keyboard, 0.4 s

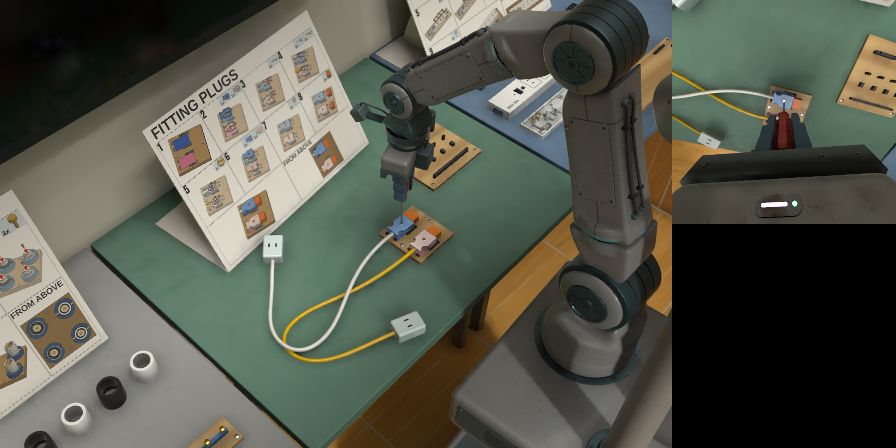R 93 1053 979, 0 100 0, 41 0 91, 20. Base. Camera 1932, -2 76 65, 100 2 0

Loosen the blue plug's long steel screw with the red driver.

> r1 e51 x6
